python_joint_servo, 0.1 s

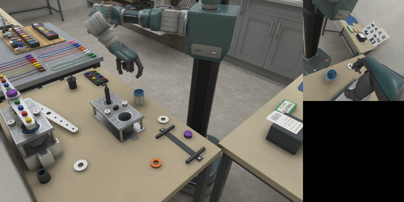R joints 105 84 -94 118 129 -81 -63, 358 -240 991, 0 0 -100, -13 99 0, 62, tips 15 8 124, 24 85 125, 6 85 126, -10 40 66, -21 39 59. Torso joints 623. Base. Camera 1062 175 1458, -73 -33 -60, -40 91 -1
arm.servo_j([1.828, 1.467, -1.638, 2.064, 2.252, -1.421, -1.092])
arm.gripper.move(0.062)
arm.move_thumb(0.015, 0.008, 0.124)
arm.move_index(0.024, 0.085, 0.125)
arm.move_middle(0.006, 0.085, 0.126)
arm.move_ring(-0.010, 0.040, 0.066)
arm.move_little(-0.021, 0.039, 0.059)
torso.move(0.623)
base.move(0.000, 0.000, 0.000)

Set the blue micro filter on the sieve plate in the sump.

arm.servo_j([1.794, 1.470, -1.644, 2.100, 2.274, -1.465, -1.213])
arm.move_thumb(0.015, 0.009, 0.124)
arm.move_middle(0.006, 0.086, 0.126)
arm.move_ring(-0.010, 0.040, 0.065)
